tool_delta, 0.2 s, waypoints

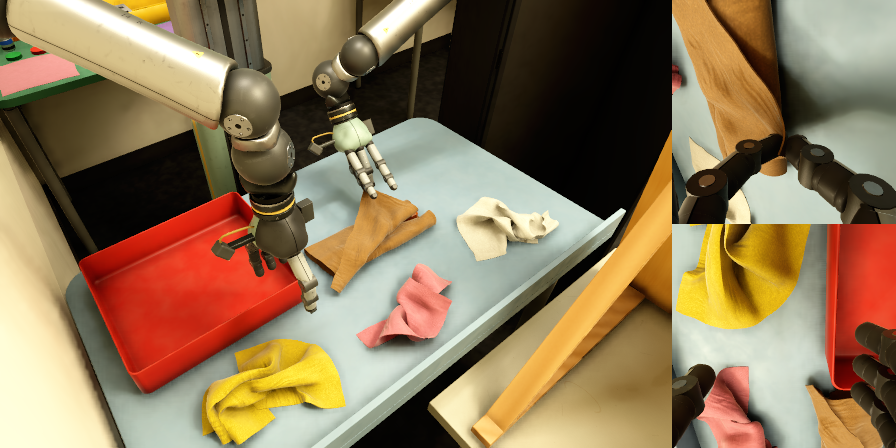R -83 572 450, 5 100 -7, -61 9 79, 95, tips 0 -57 145, 23 55 147, 0 55 147, -23 55 147. L 57 649 770, 32 84 -44, -32 53 78, 0, tips 0 9 146, 23 -87 141, 0 -6 148, -23 -87 141. Base. Camera 714, -1 70 71, 100 2 0

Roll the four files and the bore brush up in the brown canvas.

R500500500500500500501t500500500i500500500m500500500r500500500 L513511490492504502500t500483491i500499499m500527484r500499499 B500500500
